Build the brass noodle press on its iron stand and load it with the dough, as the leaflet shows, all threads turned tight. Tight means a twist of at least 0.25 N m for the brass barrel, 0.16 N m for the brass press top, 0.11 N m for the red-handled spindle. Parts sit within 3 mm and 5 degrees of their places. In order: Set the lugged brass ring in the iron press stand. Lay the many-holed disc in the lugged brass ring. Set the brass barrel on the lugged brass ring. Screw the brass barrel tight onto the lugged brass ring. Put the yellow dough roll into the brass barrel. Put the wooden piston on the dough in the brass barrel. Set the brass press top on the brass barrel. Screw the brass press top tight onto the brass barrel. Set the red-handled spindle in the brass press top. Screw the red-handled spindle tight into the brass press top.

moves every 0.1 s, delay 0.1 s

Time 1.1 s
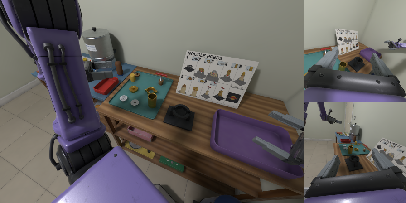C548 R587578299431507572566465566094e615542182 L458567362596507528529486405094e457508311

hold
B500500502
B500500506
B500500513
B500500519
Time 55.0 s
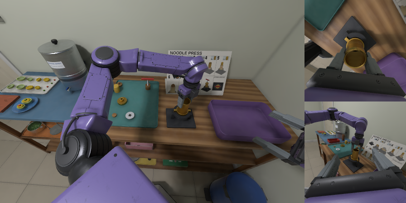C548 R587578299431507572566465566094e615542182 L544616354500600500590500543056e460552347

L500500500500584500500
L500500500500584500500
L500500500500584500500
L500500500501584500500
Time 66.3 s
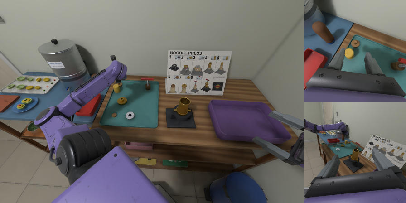C548 R587578299431507572566465566094e615542182 L442617411471571564595511531058e402597315

L481527508502482491500
L491521503501492496500
hold
L499505500
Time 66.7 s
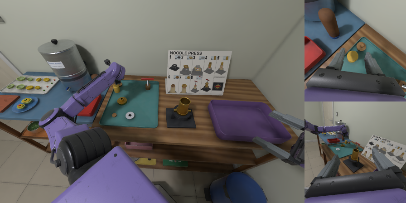C548 R587578299431507572566465566094e615542182 L435624414466573560587500550058e404600316

hold
hold
hold
hold
Le496489501
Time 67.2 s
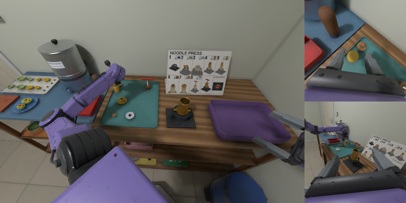C548 R587578299431507572566465566094e615542182 L435625414466573560587500550058e404601315

Le492478502
Le490470503
Le490468503
Le492468504
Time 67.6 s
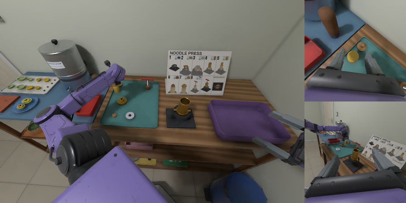C548 R587578299431507572566465566094e615542182 L435625414466572560587500550058e402596316

Le494470504
Le495472503
Le497473504
Le498474504
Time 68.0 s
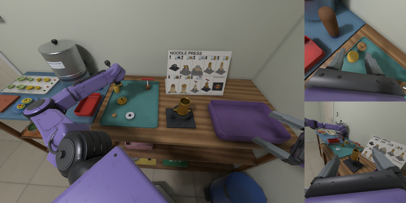C548 R587578299431507572566465566094e615542182 L435625414466572560587500550058e400587317

Le499476504
Le500478504
Le500480503
Le500482503
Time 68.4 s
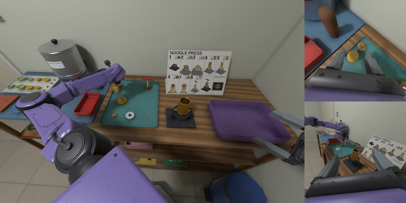C548 R587578299431507572566465566094e615542182 L435625414466572560587500550058e399579318

Le500483503
Re500499501 Le501482502
Le502482502
Le503483502
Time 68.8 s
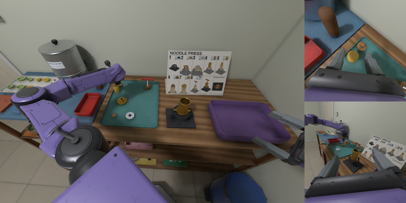C548 R587578299431507572566465566094e615542182 L435625414466572560587500550058e399574318

hold
hold
hold
hold
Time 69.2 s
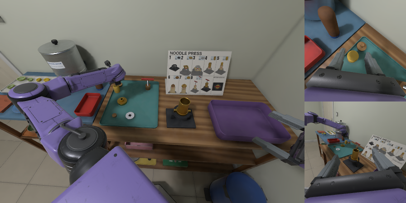C548 R587578299431507572566465566094e615542182 L435625414466573560587500550058e400570319

hold
L499501500
L498508500
L496516502500499500500
L495524503
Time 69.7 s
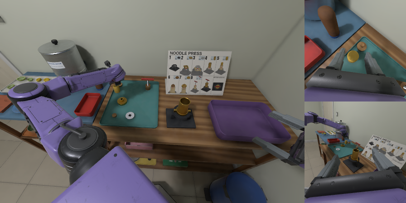C548 R587578299431507572566465566094e615542182 L435626414466573560586500550058e400569319

L495528505500499500497
L495528505
L496523505500500500497
L498515504
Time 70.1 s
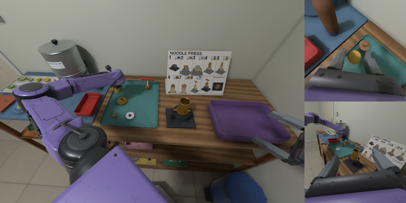C548 R587578299431507572566465566094e615542182 L433634416465573559586500551051e401570321

L499508502
hold
L500501500500500500497
L500500500500500500496
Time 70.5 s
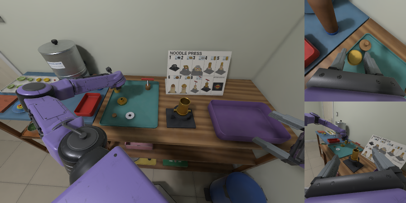C548 R587578299431507572566465566094e615542182 L433637416465573559586500551048e402571322

hold
L500500500500500500497
hold
L500500500500500500497
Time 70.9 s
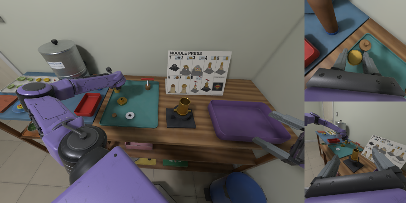C548 R587578299431507572566465566094e615542182 L433637416465573559586500551044e402571322

hold
L500500499500500500497
hold
hold
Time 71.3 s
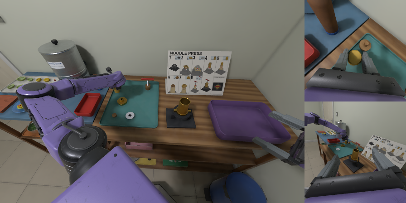C548 R587578299431507572566465566094e615542182 L433637416465573559586500551041e402571322

L500500500
L500500500500500500497
L500500500500500500496
hold
hold
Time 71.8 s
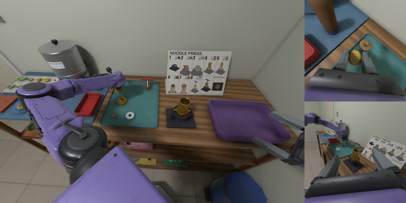C548 R587578299431507572566465566094e615542182 L433637416465572559586500551038e402571322

L500490500
L503479499500501500500
L514465496500506500500e495494492
L528456491500513500500e493493490
L547457485500522500500e494492490
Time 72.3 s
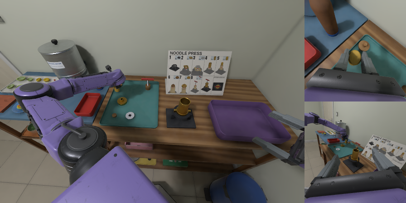C548 R587578299431507572566465566094e615542182 L434633416466573560587500550037e401570320

L562461480500529500500
L573466475500534500500
L577468472500536500500
L579469469500537500500
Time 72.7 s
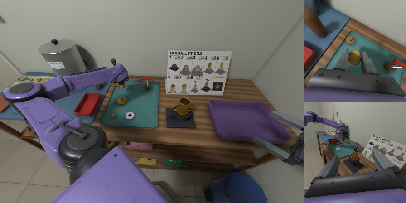C548 R587578299431507572566465566094e615542182 L450620411483573566597500525037e399568318

L579470467500538500500
L579471464500538500500
L578471461500538500500e506500508
L576472458500538500500
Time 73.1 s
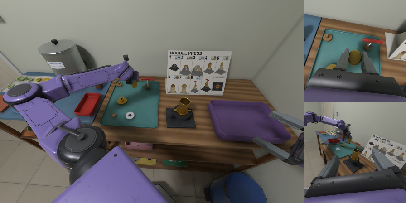C548 R587578299431507572566465566094e615542182 L474611401509573568599500486037e399569318

L574472455500539499500
L573473451500539499500
L571473448500539499500
L569474445500539499500
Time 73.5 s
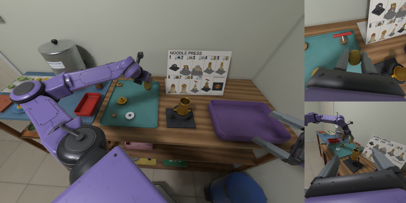C548 R587578299431507572566465566094e615542182 L497602388535573559586500449037e402569321

L568474443500539499500
L566475440500539499500
L564476439500538499500
L558483442500536500500
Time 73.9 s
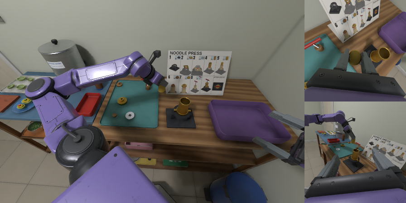C548 R587578299431507572566465566094e615542182 L518595371556573540558500419037e408571328

L551491448500532500500
L536504463500524500500
L522514478
L510515490
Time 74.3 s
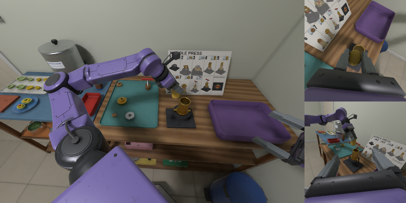C548 R587578299431507572566465566094e614542182 L533591357565573521530500405037e417571336

hold
L501504498500501499500
hold
hold
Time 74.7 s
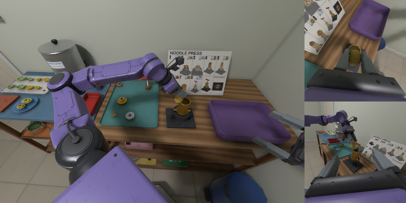C548 R587578299431507572566465566094e615542182 L537595353567573515522500402037e418572337

hold
L510501502
Re500500499 L519502504e520506513
L526503506
